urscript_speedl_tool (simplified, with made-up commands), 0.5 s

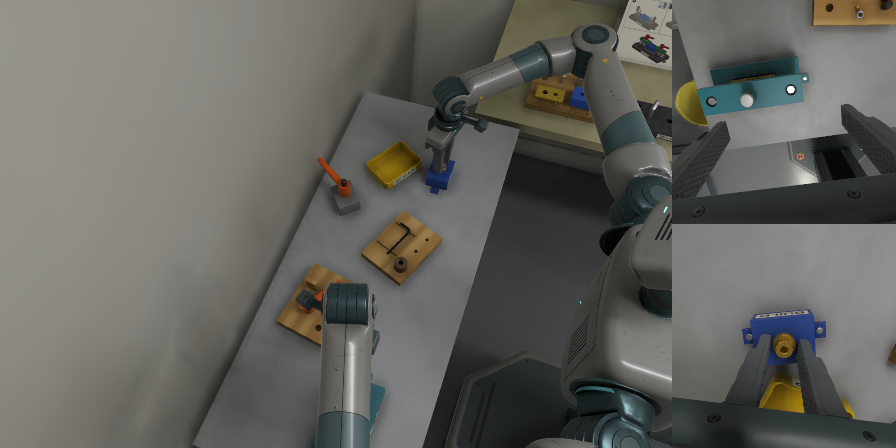R 203 1303 963, 0 100 0, -58 0 -81, 31. L -33 1087 351, 0 100 0, 37 0 93, 128. Camera 1370, -5 86 51, 100 6 0

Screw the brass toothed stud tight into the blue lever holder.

right: speedl(in_tool([0.000, 0.001, 0.000, 0.01, 0.00, -2.08]), a=5)
right: rq_move(193)
left: speedl(in_tool([0.000, 0.000, 0.000, 0.00, 0.00, 0.00]), a=5)
left: rq_move(0)
